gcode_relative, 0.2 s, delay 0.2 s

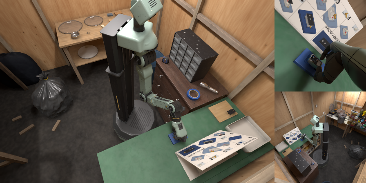R 476 -244 41, -5 -17 -98, 79 -61 6, 18, tips 23 30 129, 24 80 131, 8 53 78, -14 51 69. Base. Camera 337 -665 1103, -24 51 -83, 90 43 1

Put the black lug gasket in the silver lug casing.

G91 G1 X-1.2 Y-1.3 Z10.1 A0.0 B0.0 C0.0 S17.1
M100 (middle) 0.0 -0.8 3.3
M100 (ring) 0.0 -0.3 1.3
